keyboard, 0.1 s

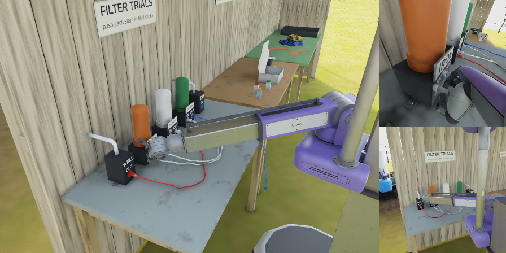R -194 806 1137, -47 87 18, 36 0 93, 0, tips 17 38 103, 19 61 102, 7 32 70, -8 29 64, -17 31 56. Base. Camera 837, 0 48 88, 100 1 0

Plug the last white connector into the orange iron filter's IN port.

-
